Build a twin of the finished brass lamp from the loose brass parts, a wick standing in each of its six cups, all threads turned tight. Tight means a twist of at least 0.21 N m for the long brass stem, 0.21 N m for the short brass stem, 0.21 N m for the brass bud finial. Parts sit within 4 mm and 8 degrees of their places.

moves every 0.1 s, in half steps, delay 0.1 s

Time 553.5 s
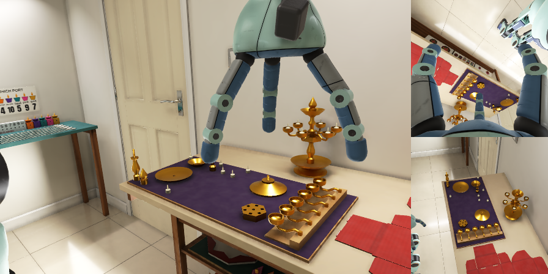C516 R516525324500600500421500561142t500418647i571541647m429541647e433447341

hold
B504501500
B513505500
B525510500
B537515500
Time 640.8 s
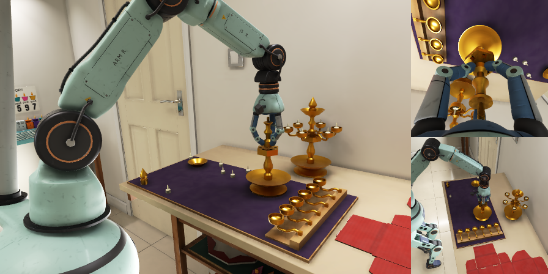C516 R545564458500600500472500596019t500484645i516510646m485509646e476465421

R494498496501616502500
R495498498500616500500
R495498498500618500500
R495498498500618500500
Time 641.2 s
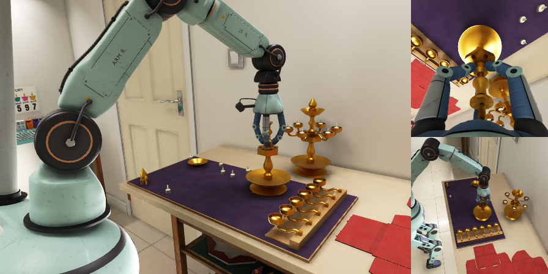C516 R545564458501600501557499582019t500484645i516510646m485509646e475465421

R495498498501616502500
R494498501501618502500
R494498501500618500500
R496498500500616500500i466480473m533479472
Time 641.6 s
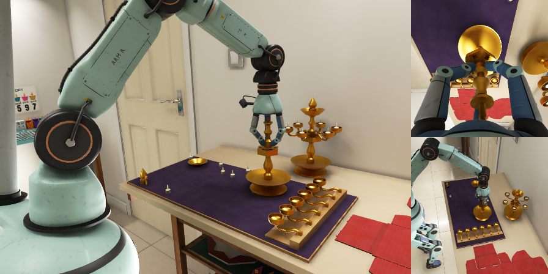C516 R544564458501600501600499507019t500484645i517510646m485510646e474464421

R496498500501616502500
R496498502501618502500
R496498502500618500500
R496498502500618500500
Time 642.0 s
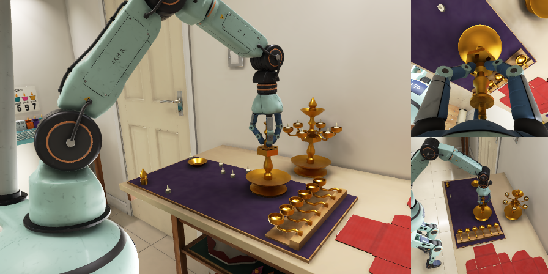C516 R544564458501600500569499427019t500484645i518509646m486510645e474464421

R498498501500616500500i464483472m531477473
R499498503500616500500
R501498502500616500500
R500498500500616500500
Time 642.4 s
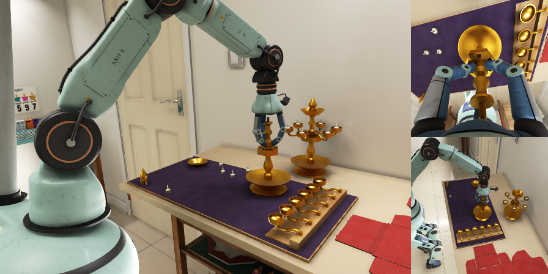C516 R545564459501600499488500401019t500484645i518508646m486510645e475465422

R500498500500620500500
R500498500500610500500
R499498498500566500500
R499498498500524500500
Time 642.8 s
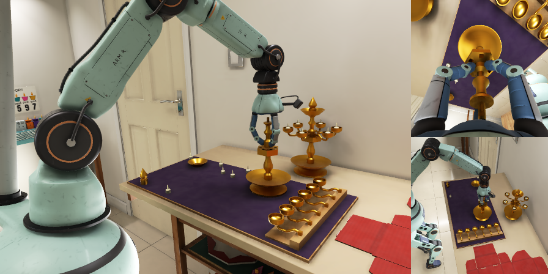C516 R545564459501600499424500435019t500484645i518508646m486509645e475465422

Ri463484472m530478474
hold
R497500499t500521488i471487481m525483482
R497500499500498500500t500507496i489495495m509494495
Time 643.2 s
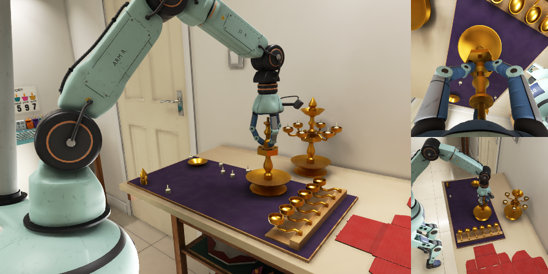C516 R545564459501600499423500437019t500483645i517509646m485509646e475465422

R497500499500496500500t500499500i501500500m500501500
R500500500500490500500t500497500i503501500m498502500
R500500500500478500500t500497500i504502500m497503500
R499500498501442502500
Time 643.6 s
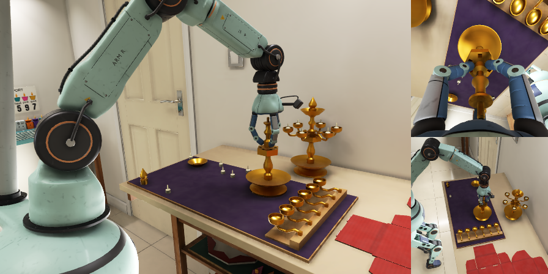C516 R545564459501600499429500430026t500479646i520510646m483510646e475465422

R499500498501404502500
R500500500500386500500t500499500i500501500m498501500
R500500500500382500500t500498500m497501500
R499500498500382500500t500497500i500501500
